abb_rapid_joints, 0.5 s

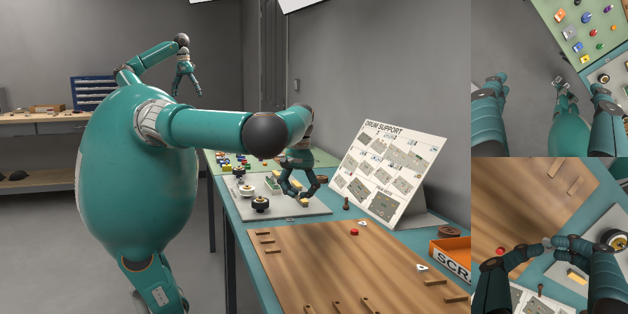R joints 61 82 -49 121 -88 90 112, 374 -305 99, -1 1 -100, -52 86 1, 11, tips 0 -16 130, 12 10 132, -12 13 131. L joints 103 124 -68 101 -68 114 -44, 249 542 348, 5 2 -100, 65 -76 2, 126, tips 0 75 145, 12 -74 147, -12 -74 147. Torso joints 483. Base. Camera -123 -1192 469, 32 92 -24, 94 -34 -2
T_ROB_R: MoveAbsJ [60.6,81.9,-48.6,120.9,-88.3,89.9,112.0], vmax, fine, tool0;
T_ROB_R: g_MoveTo 10.7;
T_ROB_R: Set_thumb [0.0,-16.4,129.8];
T_ROB_R: Set_index [11.5,9.9,131.5];
T_ROB_R: Set_middle [-11.5,12.8,130.7];
T_ROB_L: MoveAbsJ [102.9,123.9,-67.7,101.3,-68.3,113.7,-44.0], vmax, fine, tool0;
T_ROB_L: g_MoveTo 126.1;
T_ROB_L: Set_thumb [0.0,75.1,145.4];
T_ROB_L: Set_index [11.5,-74.0,146.6];
T_ROB_L: Set_middle [-11.5,-74.0,146.6];
Set_torso [483.0];
Set_base [0.0,0.0,0.0];

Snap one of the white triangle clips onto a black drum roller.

T_ROB_R: MoveAbsJ [69.4,63.4,-54.4,130.7,-91.5,95.4,147.8], vmax, fine, tool0;
T_ROB_R: g_MoveTo 0.0;
T_ROB_R: Set_thumb [0.0,-11.4,127.8];
T_ROB_R: Set_index [11.5,4.9,128.5];
T_ROB_R: Set_middle [-11.5,9.8,128.6];
T_ROB_L: MoveAbsJ [102.8,123.8,-67.8,101.3,-68.3,113.6,-44.1], vmax, fine, tool0;
Set_base [-0.1,0.0,0.0];
